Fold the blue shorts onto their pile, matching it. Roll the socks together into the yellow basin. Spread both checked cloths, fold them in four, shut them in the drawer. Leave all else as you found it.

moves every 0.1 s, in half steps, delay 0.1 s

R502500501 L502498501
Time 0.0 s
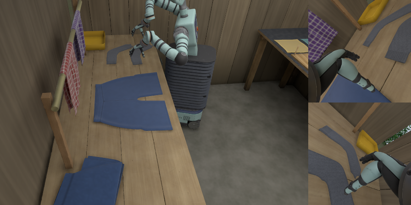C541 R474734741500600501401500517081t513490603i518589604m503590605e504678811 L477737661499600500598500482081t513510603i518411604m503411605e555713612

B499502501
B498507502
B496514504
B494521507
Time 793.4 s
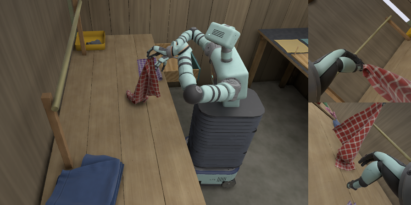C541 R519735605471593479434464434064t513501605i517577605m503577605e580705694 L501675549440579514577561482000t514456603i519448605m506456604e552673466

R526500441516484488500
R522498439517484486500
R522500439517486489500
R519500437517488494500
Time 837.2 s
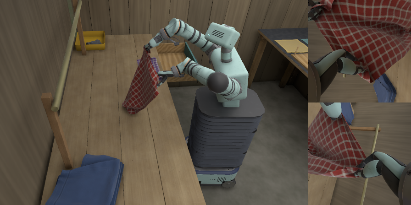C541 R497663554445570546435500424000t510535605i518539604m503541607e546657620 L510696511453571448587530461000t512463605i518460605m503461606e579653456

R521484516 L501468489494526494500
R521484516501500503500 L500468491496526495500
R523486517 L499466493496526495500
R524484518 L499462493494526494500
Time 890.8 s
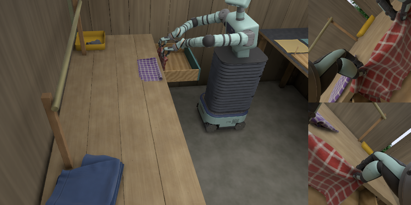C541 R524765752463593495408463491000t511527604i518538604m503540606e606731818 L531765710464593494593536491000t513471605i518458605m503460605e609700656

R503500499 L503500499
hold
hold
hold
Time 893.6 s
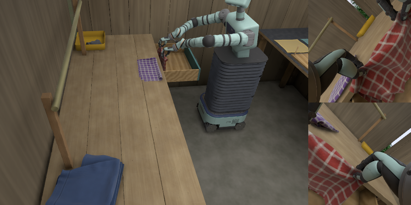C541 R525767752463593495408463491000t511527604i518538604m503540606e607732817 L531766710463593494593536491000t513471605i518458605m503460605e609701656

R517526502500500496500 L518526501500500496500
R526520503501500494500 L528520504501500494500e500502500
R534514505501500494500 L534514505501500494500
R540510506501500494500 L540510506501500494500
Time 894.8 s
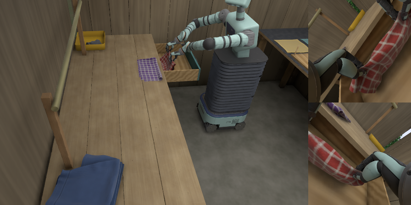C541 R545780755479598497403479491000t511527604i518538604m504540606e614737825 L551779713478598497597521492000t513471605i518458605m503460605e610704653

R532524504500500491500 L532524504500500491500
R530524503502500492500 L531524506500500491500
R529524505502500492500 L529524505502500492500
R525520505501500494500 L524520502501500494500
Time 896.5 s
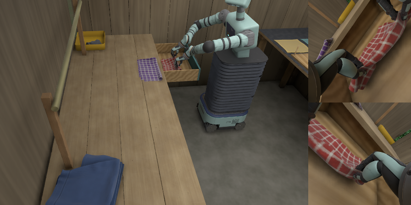C541 R559794757493600499401493491000t510527604i518538604m504540606e619743827 L565793715493600499599507492000t513471605i518458605m503460605e610711654

R519522503t508539478e504500502 L520524502501500494500
R515518502502500496500e504504500 L515518502
R512514500 L511514501501500498500
L507508499501500498500
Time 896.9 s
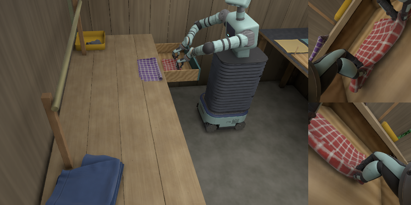C541 R563798758496600500401496491000t510527604i518538604m504540606e620743827 L569798716496600499600504492000t513471605i518458605m503460605e611714654

hold
R502498501
L502498501
hold
hold
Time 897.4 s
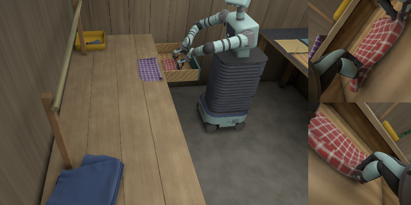C541 R563799758496600500401496491000t510527604i518538604m504540606e620743827 L569799716497600499600503492000t513471605i518458605m503460605e611714654

hold
R503500499t507536482i497481488m501488492 Lt505465481i497522487m501510493
R504498500t505519493i499497497m500501497 L504498500t502482493i499507496m500498498
R504498500t503498499i500516501m500514500 Lt500504499i500486501m500485500
R504498500t503488500i500521501m500516500 L504498500t500513500i500481501m500482501
R504498500t503485501i500522500m500516499 L504498500t500516500i500480499m500483500
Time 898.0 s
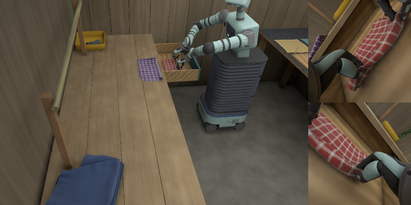C541 R563799758496600500401496491006t511529603i517547605m503549606e620743827 L570798716497600499600503492006t513470603i518452606m503451605e611714654

R504498500t501489501i500512500m500511499 L504498500t500511501i500490499m500490500
R504498500t500496501i500504500m500506500 L505498498t500504500m500496499
R504498500m500502500 L505498498
R504498500t500501500i500499500 L504498500i500501500m500501500
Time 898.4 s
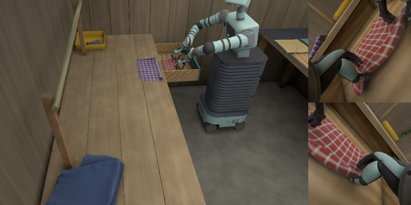C541 R564798758496600500401496491033t513516605i518563605m503562605e620743828 L570798716497600499600503492033t513484604i518438605m503438605e611714654

R504496500 L504498500
R504496500 L504498500
R504498500 L504498500
hold
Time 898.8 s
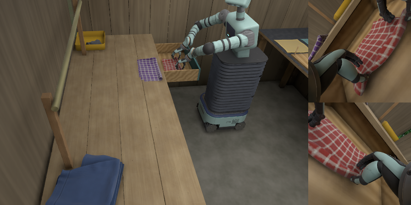C541 R565798758496600500401496491032t513517605i518562605m503562605e621743828 L571798716497600499600503492032t513484604i518439605m503439605e611714653

R503500499
hold
hold
hold
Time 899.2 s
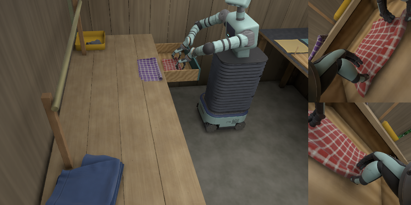C541 R565798758496600500401496491032t513517605i518562605m503562605e621743828 L571798716497600499600503492032t513484604i518439605m503439605e611714653

hold
R509486500 L511486501
R515470502 L517470502
R511452501 L511452501
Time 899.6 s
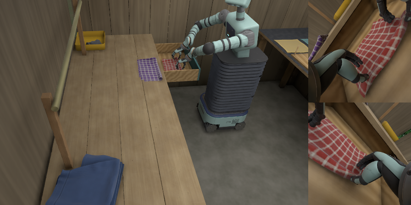C541 R566796758496600499401496491032t513517605i518562605m503562605e621742829 L572796716497600499600503492032t513484604i518439605m503439605e611712652

R503436499 L500436500e496452491
R496430495500498500500 L496430495e497444489
R493430492500496500500 L494430490e502446485
R491430484500496500500 L489430483499498502500e504448480
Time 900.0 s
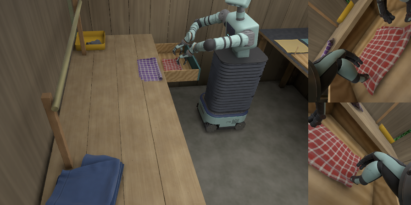C541 R566782758496600499401496490032t513517605i518562605m503562605e618736830 L572782715496600499600503492032t513484604i518439605m503439605e610701649

R488428473 L487430474501496503500e509448475
R483434468500496500500 L485434469
R481436464499496502500 L481436464500498500500
R478446465499496502500 L478446465500498500500
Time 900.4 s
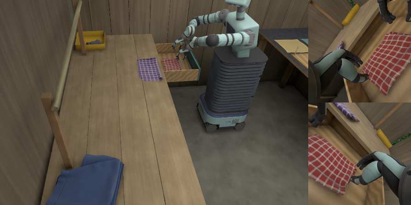C541 R563767752496600499401496487032t513517605i518562605m503562605e611731825 L569767710495600500600505494032t513484604i518439605m503439605e613690643

R475454466 L475454466502498501500
R469462465500496500500 L468460466500496500500
R465466465500496500500 L462466465
R458468465500496500500 L456470464500498500500
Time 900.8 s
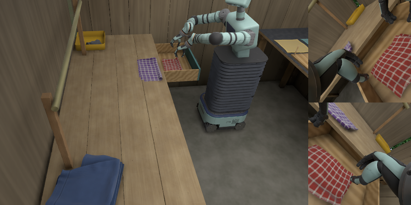C541 R556758744496600499401496484032t513517605i518562605m503562605e604727817 L562757702495600500600505496032t513484604i518439605m503439605e616685638

R451472464500496500500 L450472463500498500500
R443476462500496500500 L443476462501496498500e503490499
R442482461500496500500 L441482463
R451488468 L448488469
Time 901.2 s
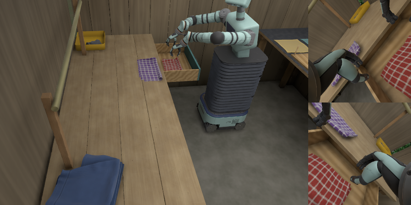C541 R544752736497600499402497481032t513517605i518562605m503562605e599723806 L550752694497600500600503499032t513484604i518439605m503439605e617683637

R464494478499498502500 L462494477
R481496489 L482498488499498502500
hold
L502498501
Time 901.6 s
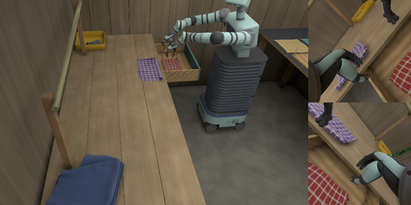C541 R537751732497600499402497480032t513517605i518562605m503562605e597722802 L543751690496600500600504499032t513484604i518439605m503439605e616684637

L502498501500500500500
hold
hold
B501501500
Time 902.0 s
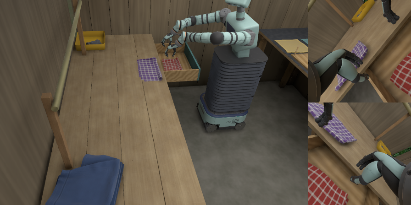C541 R537751732496600499402496480032t513517605i518562605m503562605e597722802 L543751690497600500600503500032t513484604i518439605m503439605e616684637

B505507501
B513518502
B522530502
B529539503
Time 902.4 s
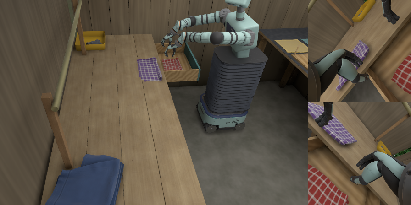C541 R535750727496600498402496480032t513517605i518562605m503562605e593722793 L541750685496600499600504500032t513484604i518439605m503439605e612685629

B532543504
B531543504
L505496503 B528538503
B521529502
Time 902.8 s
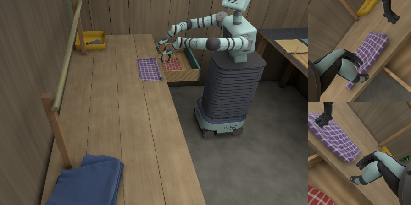C541 R523751703497600499402496479032t513517605i518562605m503562605e581722772 L529751661497600500600503501032t513484604i518439605m503439605e603684608

B513517502
hold
hold
hold
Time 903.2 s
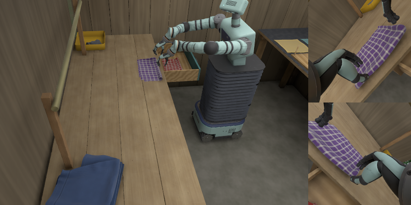C541 R520751696497600499402496478032t513517605i518562605m503562605e578722767 L526751654497600500600503501032t513484604i518439605m503439605e600684603

hold
hold
hold
hold
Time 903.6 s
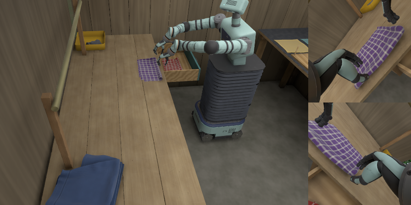C541 R520751696497600499402496478032t513517605i518562605m503562605e578722767 L526751654497600500600503501032t513484604i518439605m503439605e600684603

hold
hold
hold
R486500497t500495500i500505500m500505500 L486500497t500505500i500494500m500494500
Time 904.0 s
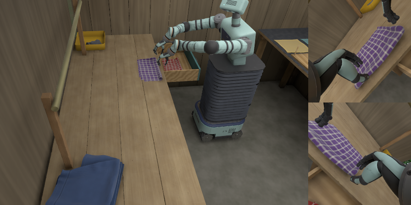C541 R520751696496600499402496478032t513517605i518562605m503562605e578722767 L526751654496600500600504501032t513484604i518439605m503439605e600684603

R470502492t500494500i500506500m500506500 L469502494
R454506488501502498500 L454506493501498498500
R443510487 L441510490
R441514488501502498500 L440516489
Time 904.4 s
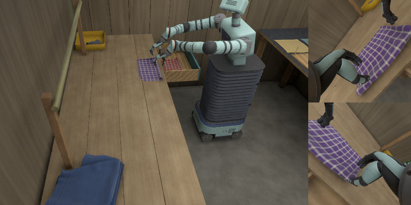C541 R510752694498600500402498479043t513512605i518567605m503568605e577720760 L516752653498600500600502502043t513488604i518433605m503433605e597689609

R441520490 L443522491500498500500
R446528491500502500500 L447530493501498498500
R451536494500502500500 L450536495501498498500
R462536495500500500500 L462536495
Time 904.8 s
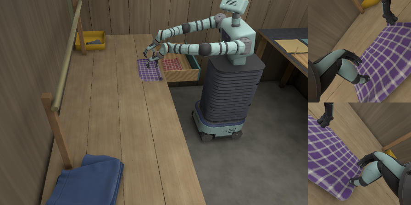C541 R498759692500600500402500480044t513512605i518568605m503568605e576718747 L504758651500600501600500503043t513488604i518433605m503433605e593699620

R477528496500500500500 L475530495
R489516499 L489516499499498502500
L500506500
hold
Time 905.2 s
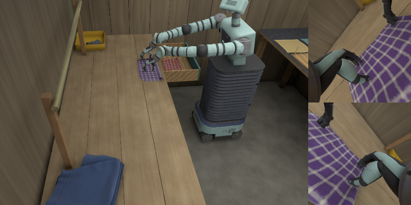C541 R494763691500600500402500480044t513512605i518568605m503568605e576717741 L500763650500600500600500504043t513488604i518433605m503433605e592704626

hold
R503502499 L503502499
R503506499 L503506499
R502510501 L502510501
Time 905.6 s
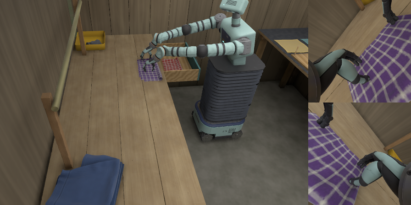C541 R494763691500600500402500480044t513512605i518568605m503568605e577717741 L500763650500600500600500505043t513488604i518433605m503433605e592705626

R504514502 L504514502
R504516502 L504516502
R503516499 L504516500
R503516499 L503516499
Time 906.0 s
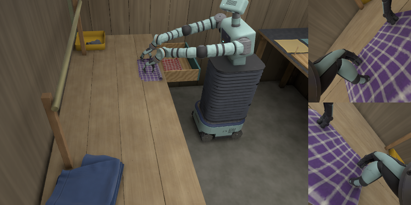C541 R494767691500600500402500480044t513512605i518568605m503568605e577719740 L500767651500600500600500504043t513488604i518433605m503433605e592707628

R504516500 L503516499
R504512502 L504512500
R504508502 L504508500
Rt500499500
